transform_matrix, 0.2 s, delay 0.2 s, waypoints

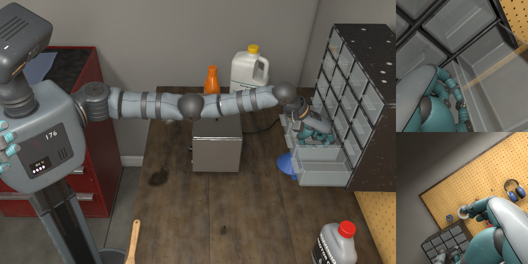R 349 -108 655, -19 98 -10, 89 21 41, 96, tips 15 -12 123, 21 106 124, 4 106 125, -13 107 122, -28 104 102. L 549 595 272, 4 5 -100, -71 -70 -7, 5, tips 18 -33 106, 19 -60 108, 6 -45 63, -10 -43 55, -22 -42 51. Camera 808 -135 968, -53 52 -67, 70 72 0
right matrix: -0.425 0.886 -0.188 0.349 0.012 0.213 0.977 -0.108 0.905 0.413 -0.101 0.655; gripper: 0.096; thumb: 0.015 -0.012 0.123; index: 0.021 0.106 0.124; middle: 0.004 0.106 0.125; ring: -0.013 0.107 0.122; little: -0.028 0.104 0.102
left matrix: 0.704 -0.708 0.044 0.549 -0.710 -0.702 0.052 0.595 -0.006 -0.068 -0.998 0.272; gripper: 0.005; thumb: 0.018 -0.033 0.106; index: 0.019 -0.060 0.108; middle: 0.006 -0.045 0.063; ring: -0.010 -0.043 0.055; little: -0.022 -0.042 0.051

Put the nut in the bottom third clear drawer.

right matrix: -0.426 0.885 -0.188 0.350 0.011 0.212 0.977 -0.108 0.905 0.414 -0.100 0.655
left matrix: 0.710 -0.703 0.051 0.550 -0.705 -0.707 0.059 0.596 -0.005 -0.078 -0.997 0.249; gripper: 0.000; thumb: 0.019 -0.036 0.104; index: 0.020 -0.054 0.105; middle: 0.006 -0.045 0.064; little: -0.021 -0.042 0.052
